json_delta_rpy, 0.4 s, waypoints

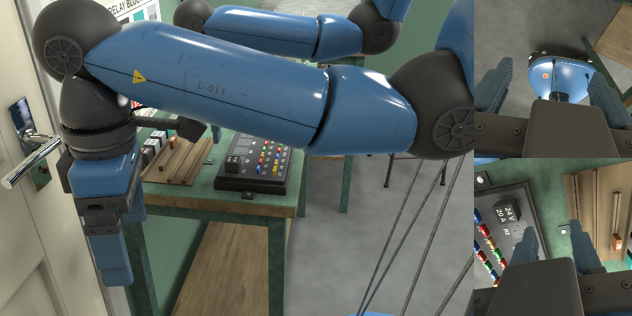R 480 -215 918, 0 0 -100, 97 -26 0, 41. L 558 172 988, 0 0 -100, 0 -100 0, 94. Base. Camera 438 538 1303, -2 -86 -51, -100 5 -4

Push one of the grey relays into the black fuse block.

{"right": {"position": {"x": 109.5, "y": -76.6, "z": -12.9}, "rotation": {"roll": -0.1, "pitch": 0.0, "yaw": 0.0}}, "left": {"position": {"x": 0.4, "y": 0.0, "z": -0.2}}, "base": {"forward": 0.0, "left": 0.1, "turn_left": 0.0}}
